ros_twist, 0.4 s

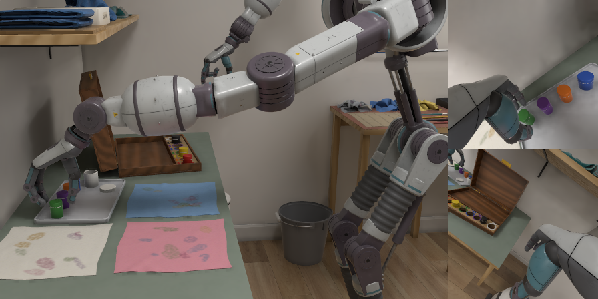R 519 -528 209, -1 0 -100, 100 9 -1, 62, tips 21 2 153, 21 114 155, 8 55 93. L 1016 343 59, 0 0 -100, -100 8 1, 50, tips 21 -23 153, 30 -93 155, 6 -93 154. Base. Camera 713 1601 553, -10 -95 -29, -99 11 0

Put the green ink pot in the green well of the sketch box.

right_twist: {linear: {x: 0.000, y: 0.000, z: 0.000}, angular: {x: 0.00, y: 0.00, z: 0.00}}
right_gripper: {position: 0.062}
right_thumb: {thumb_x: 0.000, thumb_y: 0.000, thumb_z: 0.000}
right_index: {index_x: 0.000, index_y: 0.000, index_z: 0.000}
right_middle: {middle_x: 0.000, middle_y: 0.000, middle_z: 0.000}
left_twist: {linear: {x: 0.000, y: 0.000, z: -0.014}, angular: {x: 0.00, y: 0.00, z: 0.00}}
left_gripper: {position: 0.049}
left_thumb: {thumb_x: 0.000, thumb_y: -0.004, thumb_z: 0.000}
left_index: {index_x: 0.000, index_y: 0.004, index_z: 0.000}
left_middle: {middle_x: 0.000, middle_y: 0.004, middle_z: 0.000}
cmd_vel: {linear: {x: 0.000, y: 0.000}, angular: {z: 0.000}}
